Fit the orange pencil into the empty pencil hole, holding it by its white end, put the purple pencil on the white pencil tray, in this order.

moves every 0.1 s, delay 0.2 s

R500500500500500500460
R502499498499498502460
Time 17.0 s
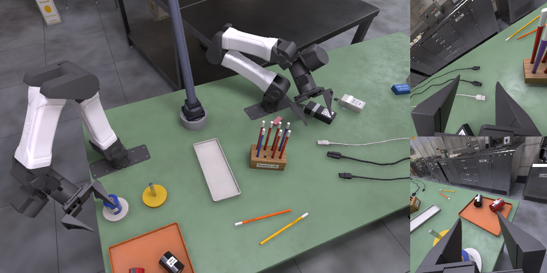C552 R440667322581536454453493412075 L589668394533558426418557508075

R506498496498496504460
R513495492496492508477
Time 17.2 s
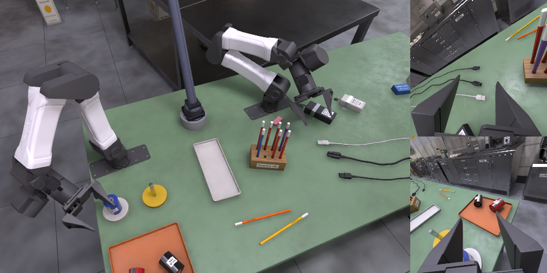C552 R440667322581536454453492412060 L589668394533558426418557508075

R522492488494487512500
R533490486492483516500
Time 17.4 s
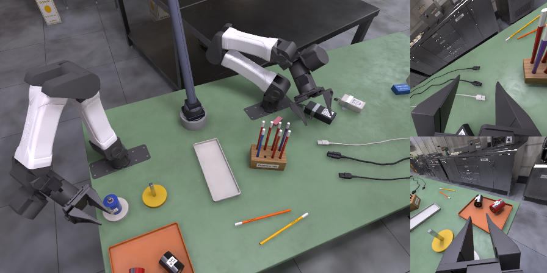C552 R441667321581538456456490411026 L589668394533558426418557508075

R543489486492480517500
R550492490494480516500
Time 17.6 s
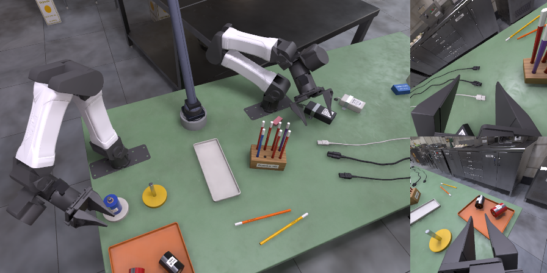C552 R446665318582543462466482408026 L589668394533558426418557508075

R554497495496481515500
R557504500499483513500
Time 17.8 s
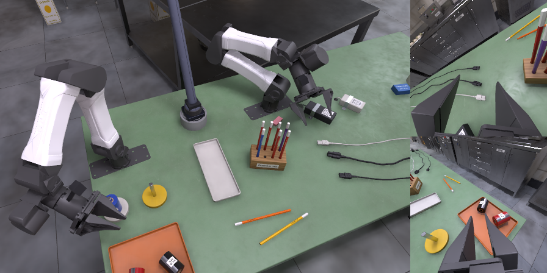C552 R454663315581550470481474405026 L589668394533558426418557508075

R558508504501484512500
R557512508502485511500
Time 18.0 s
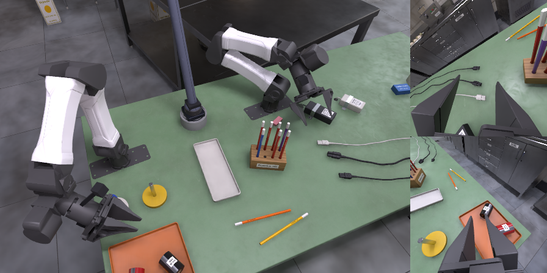C552 R465663314579557479495471404026 L589668394533558426418557508075

R557515511502486511500
R556517512503487510500
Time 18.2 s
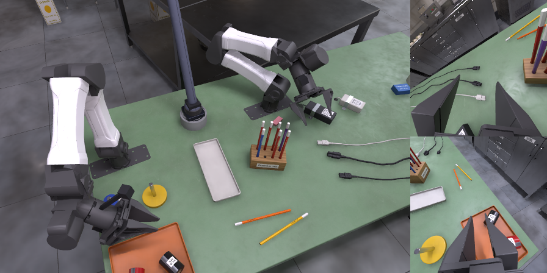C552 R475665315577563487507472404026 L589668394533558426418557508075

R555517512502489509500
R555518513502490508500
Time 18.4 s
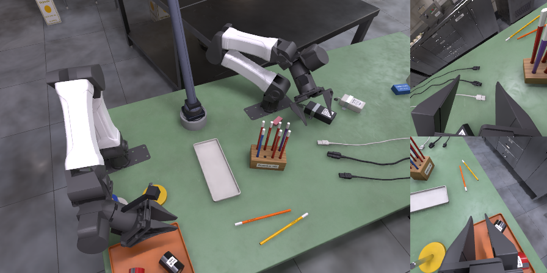C552 R486667317573568495517474405026 L589668394533558426418557508075

R554520514502492508500
R553522516502493508500
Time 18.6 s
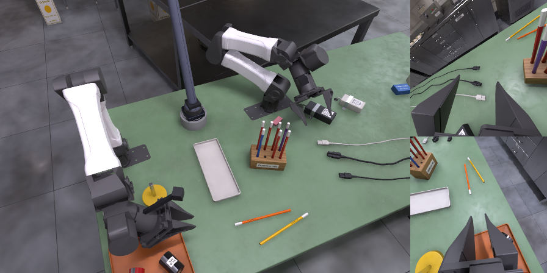C552 R497671319569572501526477406026 L589668394533558426418557508075

R550523517501494507500
R544524516502495508500
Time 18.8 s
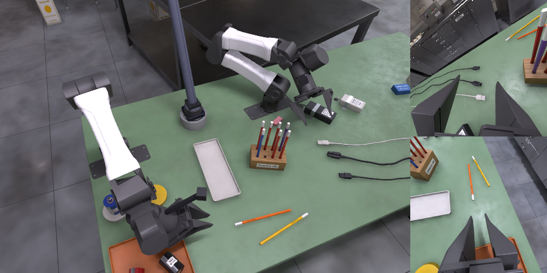C552 R507674322565575505532479407026 L589668394533558426418557508075

R537526514503497510500
R526526509505498512500
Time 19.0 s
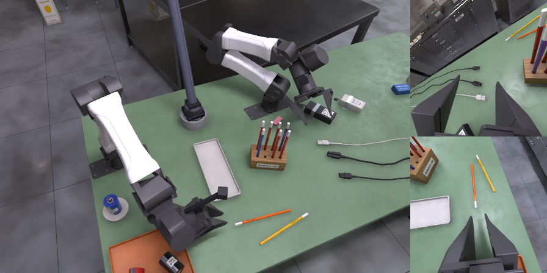C552 R516679325562578509536482409026 L589668394533558426418557508075

R515526506506499513500
R507522503506500512500
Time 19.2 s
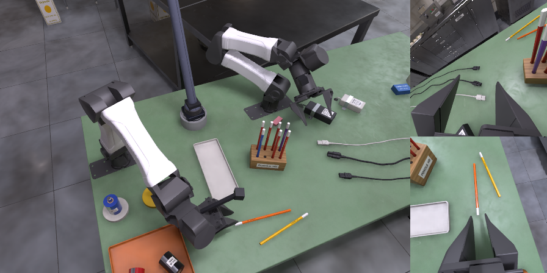C552 R523683328556582512539486409026 L589668394533558426418557508075

R503517501505500509500
R502510500504500506500
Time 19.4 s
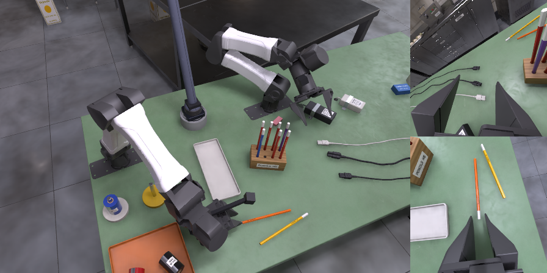C552 R525688329549586515540493409026 L589668394533558426418557508075

hold
hold
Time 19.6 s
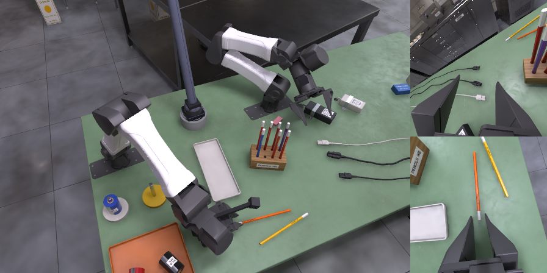C552 R526691329545588518541498409026 L589668394533558426418557508075

R500502500500500501493
R501507501
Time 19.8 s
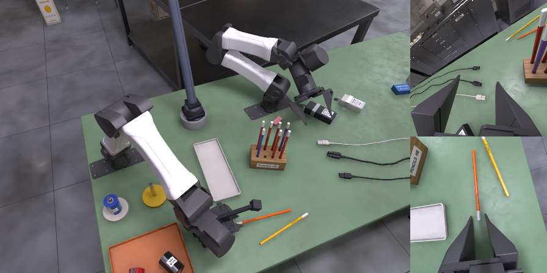C552 R526691329543588519541500409026 L589668394533558426418557508075

R502511502500501501500
R503515502
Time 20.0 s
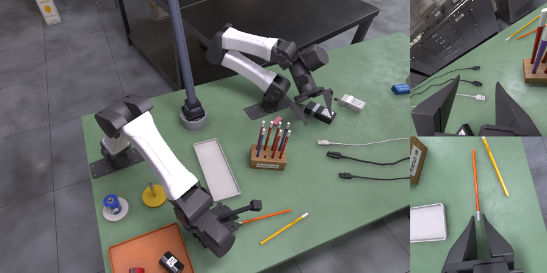C552 R526692329543588519541500409019 L589668394533558426418557508075

R503516502
R502514501
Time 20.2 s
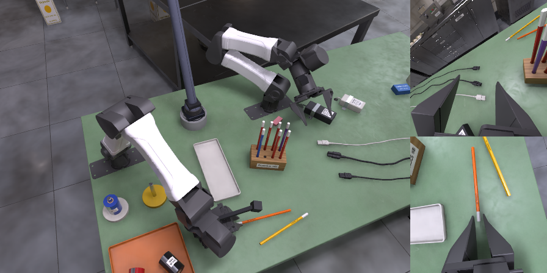C552 R526694329543588519540500408019 L589668394533558426418557508075

R500511500
R500508500
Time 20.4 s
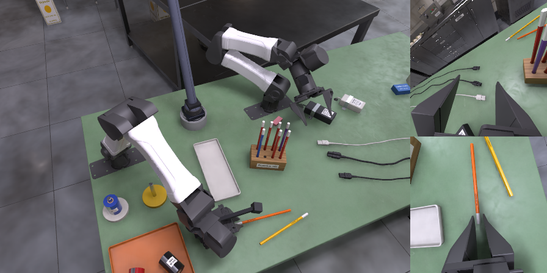C552 R527697330543588519540500408019 L589668394533558426418557508075

hold
hold
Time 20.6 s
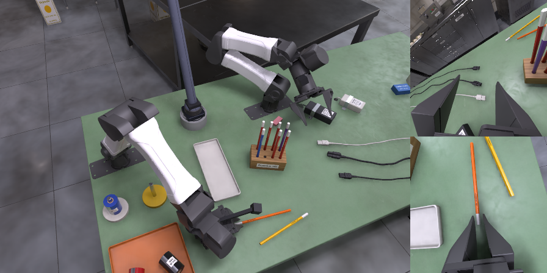C552 R527697330543588520540501408018 L589668394533558426418557508075

R500504499499500501481
R500502500500500500500
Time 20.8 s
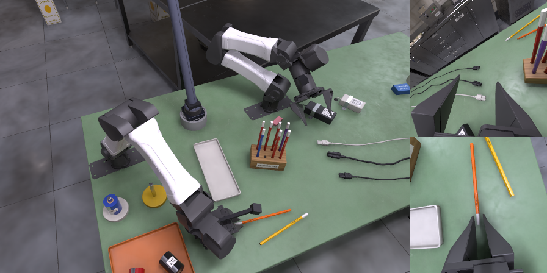C552 R527697330544588520540501408018 L589668394533558426418557508075

hold
hold
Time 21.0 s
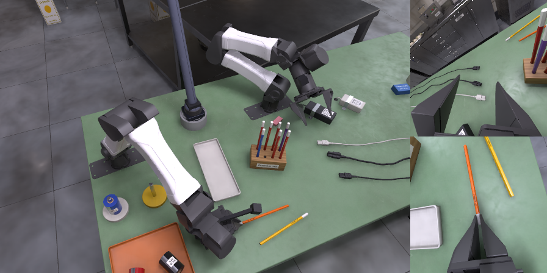C552 R527697330544588520541500409007 L589668394533558426418557508075

hold
R499497499498500498500
R498491500496500495500
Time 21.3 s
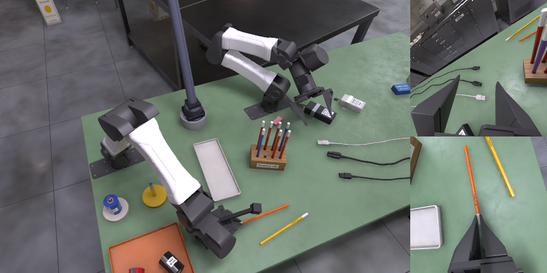C552 R527697330544587520540501409006 L589668394533558426418557508075

R499482502492498491500
R501474503489496488500
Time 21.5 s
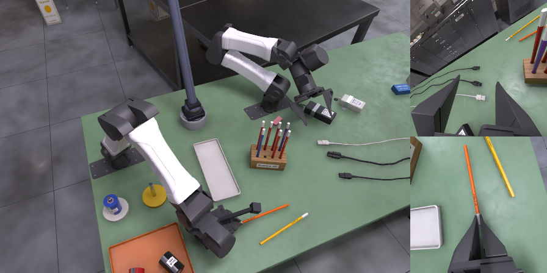C552 R527697330545587519540499409006 L589668394533558426418557508075

R504468504484492490500
R507465506480488493500
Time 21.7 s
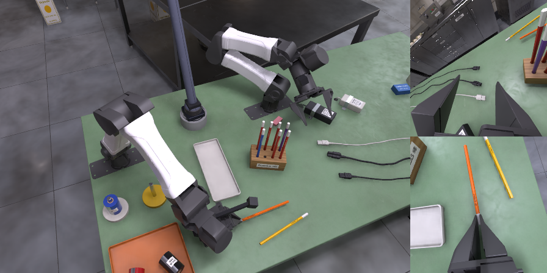C552 R527693330550585515541491409006 L589668394533558426418557508075

R510465509477485497500
R512465510475483500500
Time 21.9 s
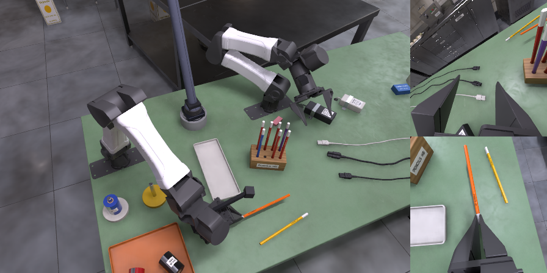C552 R528687331555583509545479413006 L589668394533558426418557508075

R514463511474482502500
R516460512474481503500
